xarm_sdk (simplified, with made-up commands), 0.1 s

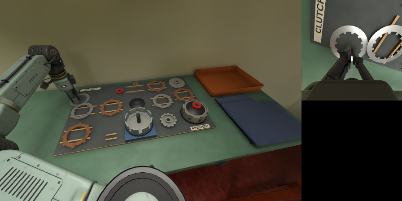R 736 304 879, 0 0 -100, -94 -35 0, 3. Base. Camera 235 -16 1313, 69 -13 -71, -18 -98 0
arm.set_servo_cartesian([735.6, 303.6, 878.6, -179.8, -0.1, -69.5])
arm.set_gripper_position(25)
base.move(0.0, 0.0, 0.0)

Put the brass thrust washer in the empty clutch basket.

arm.set_servo_cartesian([731.3, 315.6, 875.6, -179.9, 0.1, -69.3])
arm.set_gripper_position(48)
base.move(0.0, 0.1, 0.0)
